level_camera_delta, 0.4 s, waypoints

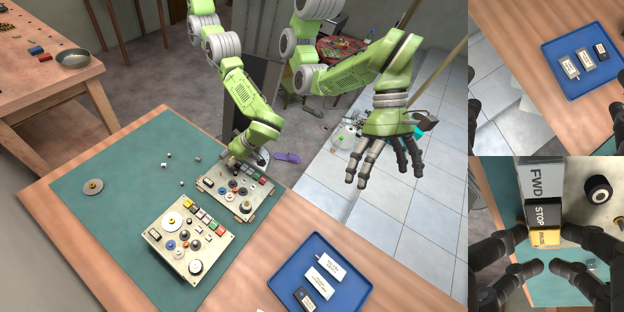R 33 633 473, -33 91 26, -62 0 -78, 28, tips 18 -23 146, 18 21 144, -18 10 142, -18 -10 142. L 367 398 265, 15 77 -62, -97 0 -24, 126, tips 18 74 147, 18 -74 147, -18 -74 147, -18 74 147. Base. Camera 1518, 6 80 60, 100 -8 0

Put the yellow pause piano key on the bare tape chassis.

R490485500500497499505t500502500i500507502m500502501r500498501 L500500500 B500500500
